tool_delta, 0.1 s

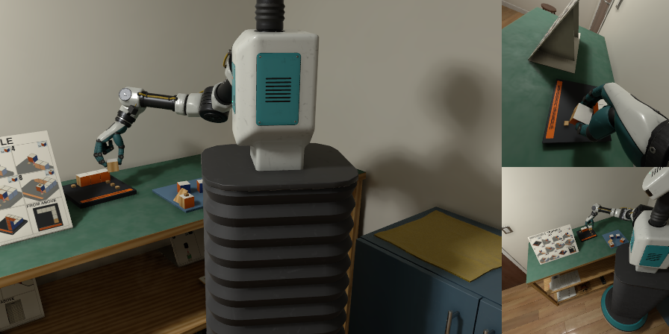R -473 530 1603, 11 97 -20, -94 4 -33, 31, tips 15 23 124, 24 69 126, 6 69 125, -10 42 56, -22 42 51. Base. Camera 639, 0 32 95, 100 -1 0

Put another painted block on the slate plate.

R491532497493500529485t502518495i499490497m499492497r500500500l501499501
